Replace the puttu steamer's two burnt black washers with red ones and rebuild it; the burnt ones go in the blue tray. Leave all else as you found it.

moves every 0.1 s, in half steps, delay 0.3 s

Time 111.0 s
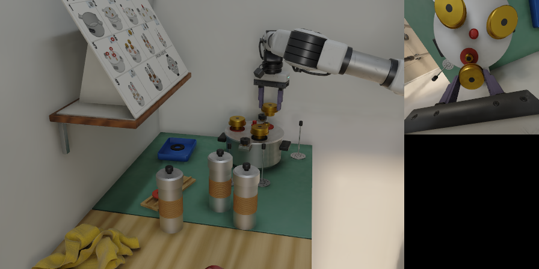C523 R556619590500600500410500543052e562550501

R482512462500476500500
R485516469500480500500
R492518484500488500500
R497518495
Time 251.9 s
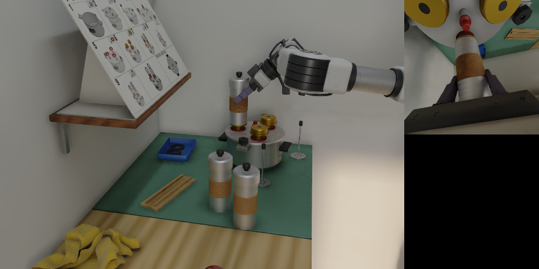C523 R527607580431570515478500402059e558558482

R500504500500500500500
hold
hold
R502496499
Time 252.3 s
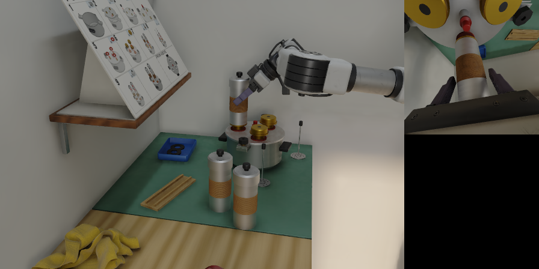C523 R527607580431571515478500402081e558559481

R518478496
R536456492e504480494
R552440489499502498500e506470495
R563444488495504494500e506470499
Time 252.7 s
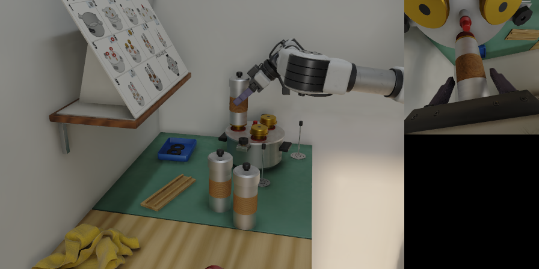C523 R528606580431571516478500402081e559558481

R579476494484512481500e503480512
R593514500473520466500e499498527
R599536504470528459500
R601540503470530456500
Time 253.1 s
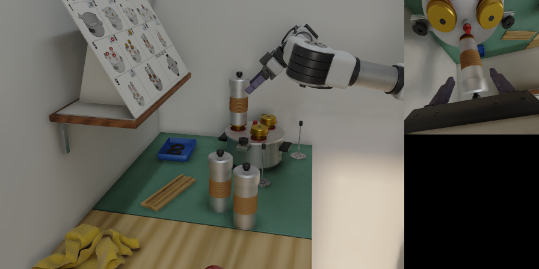C523 R541596577435575515475498403081e560552481

R601542503474532455500
R601546503476532454460
R597558503479534455460
R590564504481534456460e493562528
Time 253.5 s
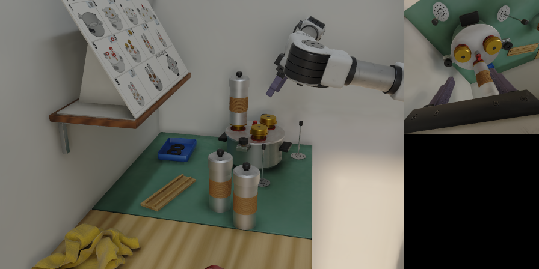C523 R561603578462592509454490412081e559555487

R572562503486528462500
R552552502491520471475
R529532500495510485500
R511512499499504494500
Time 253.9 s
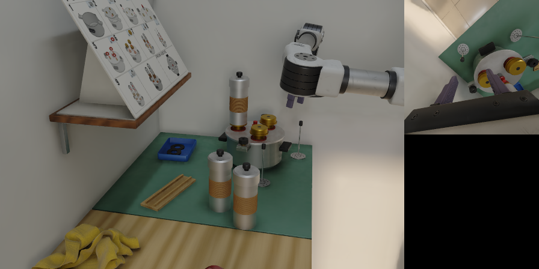C523 R579615579493600501433496426051e558566492

hold
hold
hold
hold
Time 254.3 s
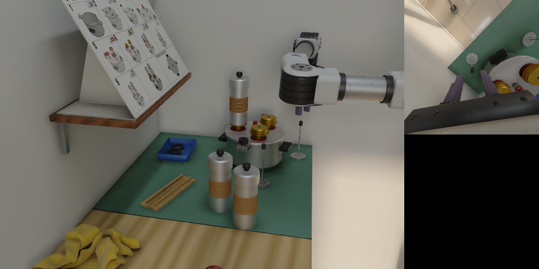C523 R582619579500600500430500429040e558569493

hold
R500520500
R500540500
R500550500
R498544501
R500536500
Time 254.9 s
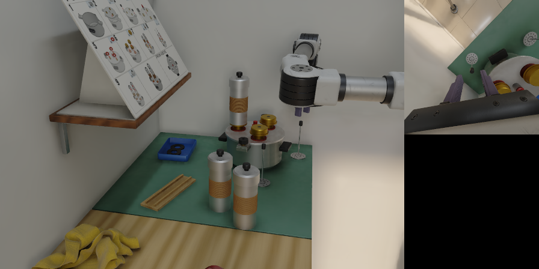C523 R582623579500600500430499429040e558571493

R500526500
R500514500
hold
R500500500
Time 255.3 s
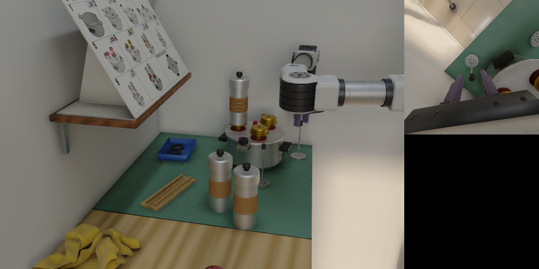C523 R582631579500600500430499429040e558575493

R500500500500500500460
hold
hold
hold
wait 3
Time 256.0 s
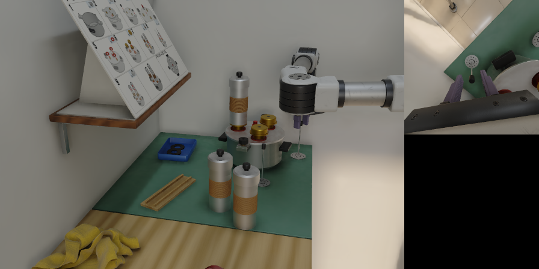C523 R582631579500600500430500429038e558575493

hold
hold
R500492500
R500484500
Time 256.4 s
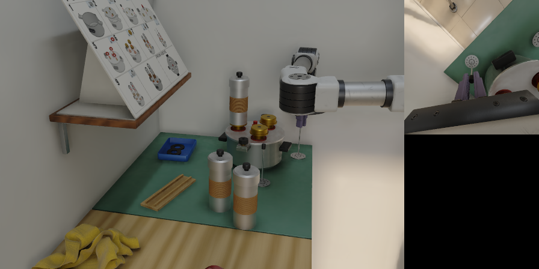C523 R582631579500600500430500429011e558575493

R501480502
R503482501
R500488500
R499494498
hold
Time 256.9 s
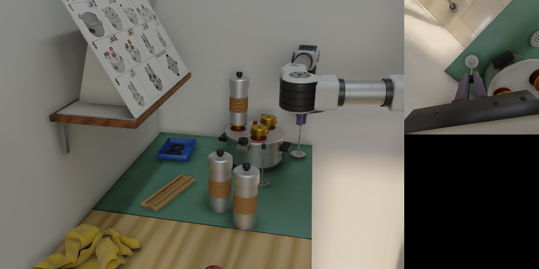C523 R582628579500600500430500429011e558573493

hold
hold
R500470500
R500438500
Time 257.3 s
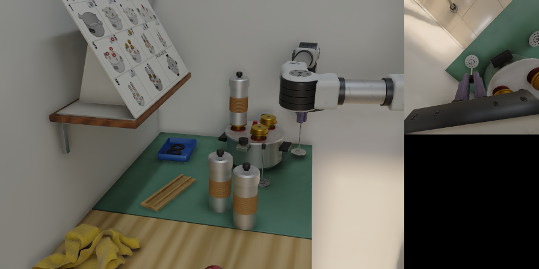C523 R582627579500600500430500429011e558573493

R500402500
R500386500
R498374501e511410504
R492376502e515402499
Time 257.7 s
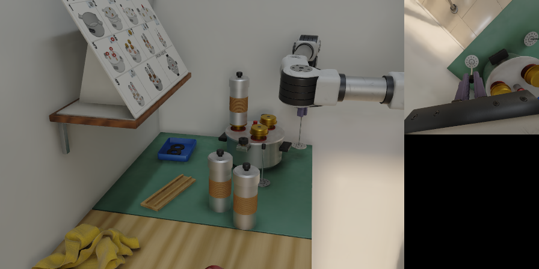C523 R582616579500600500430500429011e558567493

R461394505e520404495
R426420511e516436497
R396456514e508472503
R388484516
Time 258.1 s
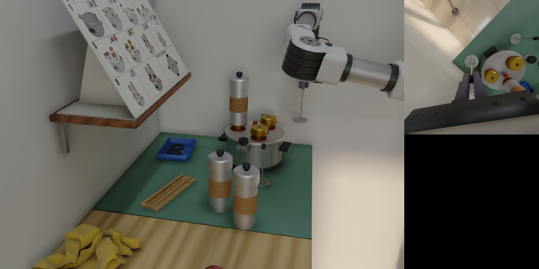C523 R579592579500600500430500429011e561549493

R408510512
R440522509
R471520505
R490508502
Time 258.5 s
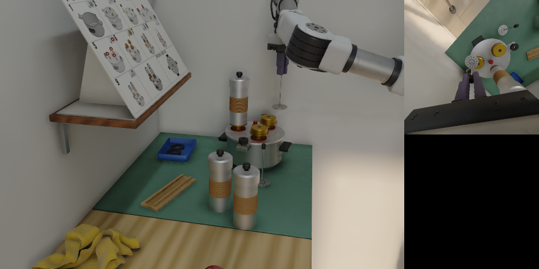C523 R559587582501600500430500429011e561546494

hold
hold
R499514498
R496528495
R496532495
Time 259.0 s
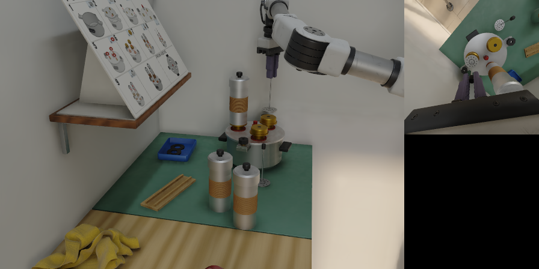C523 R555589583500600500430500429011e561548495

R499522498
hold
hold
hold
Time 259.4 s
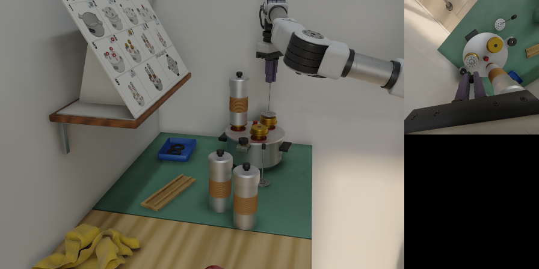C523 R554594582500600500430500429011e560550494

R500500500500500500526
hold
hold
hold
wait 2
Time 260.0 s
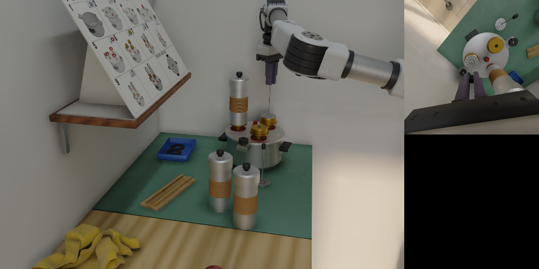C523 R555595582500600500430500429013e560551494

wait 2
R499484498
R499456498
R495438476500494500503
R489442439500484500500
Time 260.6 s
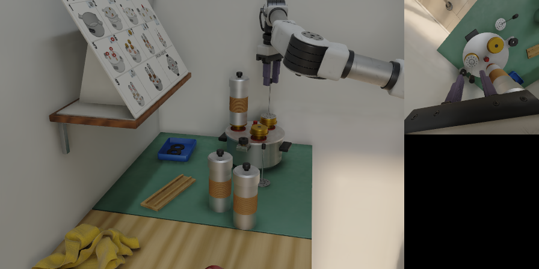C523 R555594582500600500430500429037e560550494

R480464401500476500500
R475484377500470500500
R474510371499468498500
R475534372499466498500
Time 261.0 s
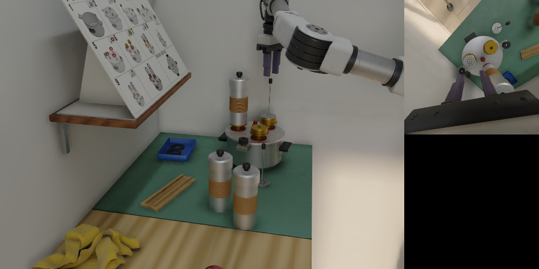C523 R553584574500600500435500424039e561545484

R475564388499468498500
R479592408498470501500
R484612430497474499500
R490620447499478498500
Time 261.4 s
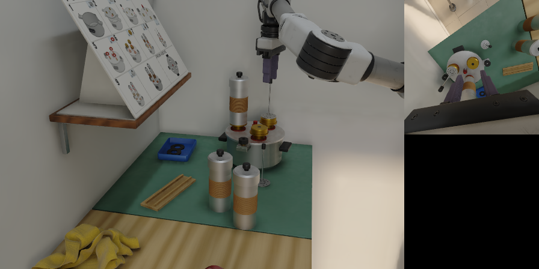C523 R548587549500600500454500411040e564549460

R492610460500482500500
R494588469500486500500
R496554482500490500500
R498524492
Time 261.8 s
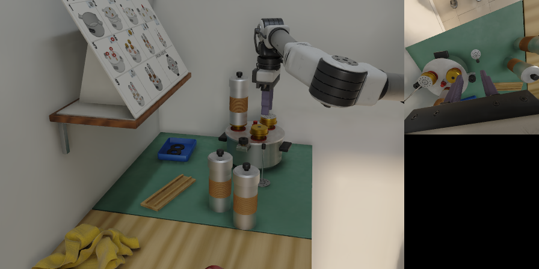C523 R545609535500600500470500405040e567560447

R499506498
hold
hold
R500518500
